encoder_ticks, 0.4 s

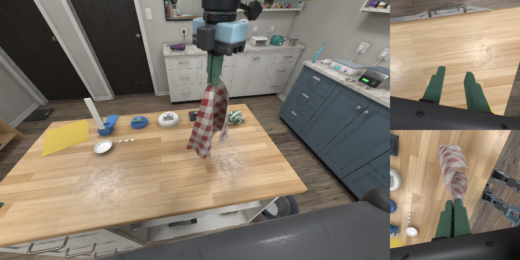R joints 148 24 -108 85 -54 93 117, 476 -119 1236, 0 0 -100, -87 -50 0, 2. L joints -5 147 -30 118 -35 18 149, 364 515 990, 17 6 -98, 34 93 12, 31. Torso joints 472. Base. Head -10 45. Camera 149 -14 1394, 70 -12 -71, -17 -98 0
3731,2320,817,3017,1433,3108,3375,2,1995,3717,1709,3388,1654,2257,3744,31,472,0,0,2048,1934,2560

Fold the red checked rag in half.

3731,2320,816,3017,1433,3108,3376,1,1995,3717,1709,3388,1654,2257,3744,31,472,0,0,2048,1934,2560
